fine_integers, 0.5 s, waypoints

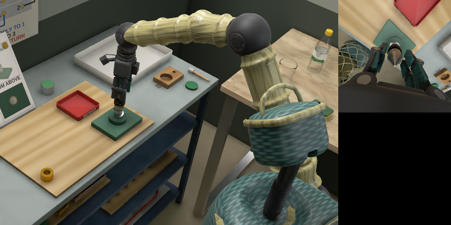R 799 -89 170, 1 1 -100, 62 -78 0, 46. Camera -334 827 1276, 54 -56 -63, -62 -77 16
79904,-8862,17006,-29607,-10378,-126,4562

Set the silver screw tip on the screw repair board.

79885,-8880,16946,-30649,-6663,-124,566
